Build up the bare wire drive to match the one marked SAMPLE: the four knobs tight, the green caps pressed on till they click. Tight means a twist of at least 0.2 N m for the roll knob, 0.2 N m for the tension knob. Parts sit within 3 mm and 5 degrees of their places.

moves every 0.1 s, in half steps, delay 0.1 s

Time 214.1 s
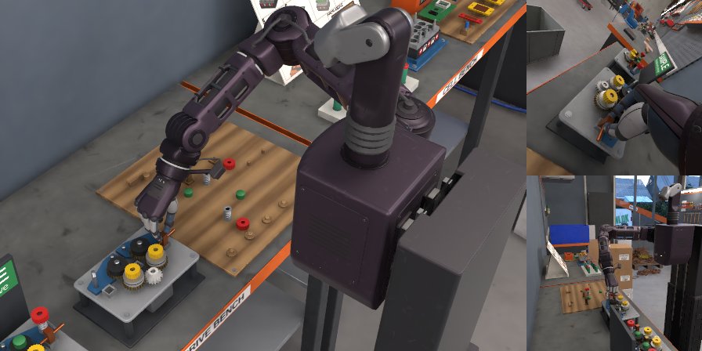C542 R455749485500600500440500420003t513528604i513548605m506538553r491536547l482535543e514674541

Rt500495500i499504500
R500492497t500493500i499508500m500498503r500500503l500498502
R501480499t500496500i499506500m500499503r500499503l500498505
R501464507t500499500m500499506r500499506l500500503
R506456536t500501500l500500502
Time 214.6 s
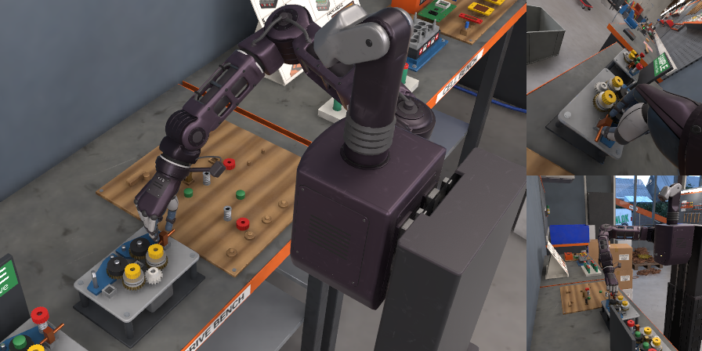C542 R455747485500600500440500420013t513521604i513556605m506537555r491534550l482533545e514673541

R509458568l501500501
R510476594m500500502r500500502l500500501
R513498605l500500501
R511510609m500500502l500500501e552528520
R511514609503498500500r500500501l500500501e543520517
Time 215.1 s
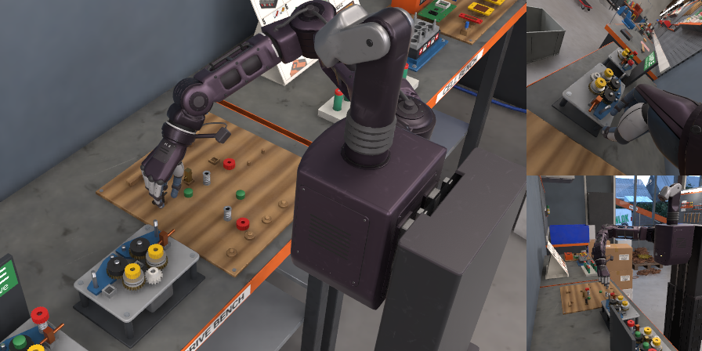C542 R457740503500600499440499420012t513522604i513557605m506536560r492533555l482533548e527674547

R511512609m500500502
R513512608l501500501
R511512609
R511516607
R512528595
